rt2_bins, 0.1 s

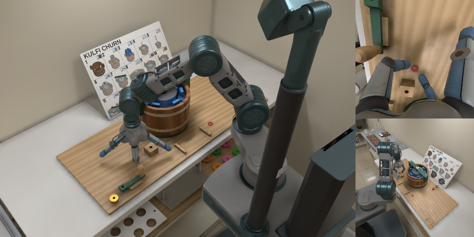R 436 273 37, -1 0 -100, 87 -50 0, 34, tips 0 -27 157, 124 0 138, 0 26 157, -124 0 138. Base. Camera -372 686 1039, 59 -44 -68, -60 -80 0

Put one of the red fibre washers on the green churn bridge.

0 128 128 125 128 128 128 201 128 128 128 128 128 128 128 128 128 128 128 128 128 128 128
